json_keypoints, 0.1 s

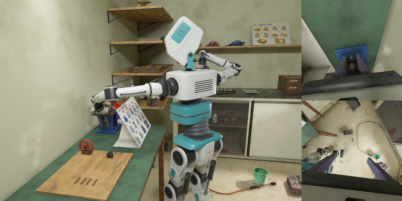R 300 -400 339, 0 0 -100, 0 -100 0, 128. L 552 429 73, 29 -30 -91, 72 70 0, 37. Base. Camera -958 1050 659, 79 -56 -24, -58 -81 -2
{"right": {"points": [300.2, -399.8, 459.4, 300.1, -325.7, 339.5, 300.2, -473.7, 339.3]}, "left": {"points": [517.5, 465.1, 181.9, 572.7, 448.6, 72.8, 531.7, 408.9, 73.0]}, "base": [0.0, 0.0, 0.000]}

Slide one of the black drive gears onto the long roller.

{"right": {"points": [299.8, -400.2, 459.4, 299.7, -326.0, 339.5, 299.8, -474.0, 339.3]}, "left": {"points": [517.0, 465.2, 182.7, 576.4, 452.5, 73.7, 527.3, 405.0, 73.9]}}
